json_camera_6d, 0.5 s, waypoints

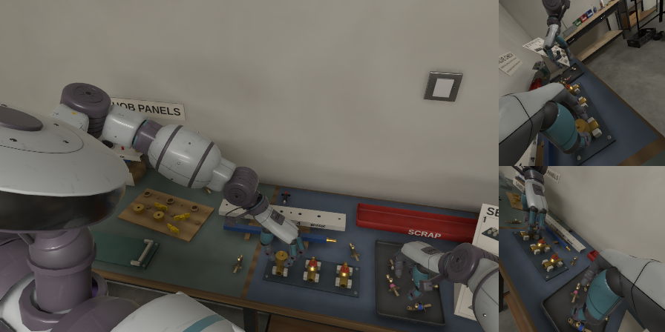R 398 295 1027, -5 75 66, -19 -66 73, 28, tips 21 24 153, 22 91 155, 9 54 93. L 89 261 1157, 3 80 60, -95 -16 26, 25, tips 23 -36 153, 33 -79 155, 8 -84 154. Base. Camera 954, -3 -81 -59
{"right": {"position": [0.398, 0.295, 1.027], "rotation": [-0.981, 0.086, -0.177, -0.189, -0.658, 0.729], "gripper": 0.028, "thumb": [0.021, 0.024, 0.153], "index": [0.022, 0.091, 0.155], "middle": [0.009, 0.054, 0.093]}, "left": {"position": [0.089, 0.261, 1.157], "rotation": [-0.302, 0.581, -0.756, -0.953, -0.159, 0.258], "gripper": 0.025, "thumb": [0.023, -0.036, 0.153], "index": [0.033, -0.079, 0.155], "middle": [0.008, -0.084, 0.154]}, "base": [0.000, 0.000, 0.000]}

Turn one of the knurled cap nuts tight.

{"right": {"position": [0.398, 0.294, 1.027], "rotation": [-0.981, 0.086, -0.176, -0.189, -0.658, 0.729], "gripper": 0.027, "thumb": [0.021, 0.025, 0.153], "index": [0.022, 0.091, 0.155], "middle": [0.009, 0.055, 0.093]}, "left": {"position": [0.090, 0.260, 1.161], "rotation": [-0.750, 0.412, -0.518, -0.661, -0.437, 0.610], "gripper": 0.010, "thumb": [0.021, -0.057, 0.147], "index": [0.032, -0.068, 0.151], "middle": [0.008, -0.071, 0.151]}, "base": [0.000, 0.000, 0.000]}
